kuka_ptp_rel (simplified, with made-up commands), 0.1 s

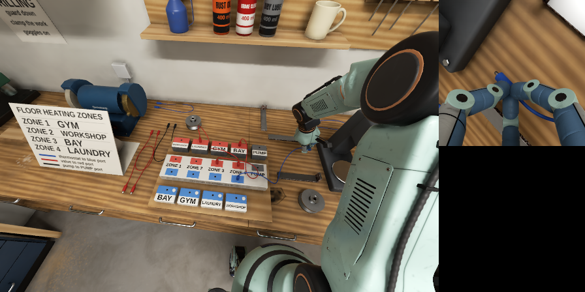R joints 3 30 107 -38 39 -73, 494 -125 87, 7 -40 -92, -16 90 -40, 1, tips 0 -11 147, 7 2 143, -7 2 143. Torso joints 313. Base. Camera 41 219 675, 57 7 -82, 13 -99 0

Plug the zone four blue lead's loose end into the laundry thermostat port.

PTP_REL {A1 -0.32, A2 -0.75, A3 -1.30, A4 5.75, A5 2.88, A6 1.95}
GRIP(0.0)
